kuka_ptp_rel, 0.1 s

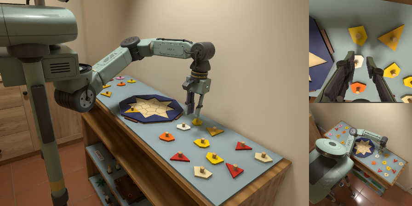R joints -30 111 80 104 -113 -95 -87, 640 -206 86, -1 1 -100, 17 -99 -1, 26. Torso joints 599. Base. Camera 71 -745 457, 52 75 -41, 84 -55 5

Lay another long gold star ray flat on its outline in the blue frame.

PTP_REL {A1 3.47, A2 0.04, A3 1.39, A4 -4.16, A5 0.43, A6 -0.10, A7 -0.43}
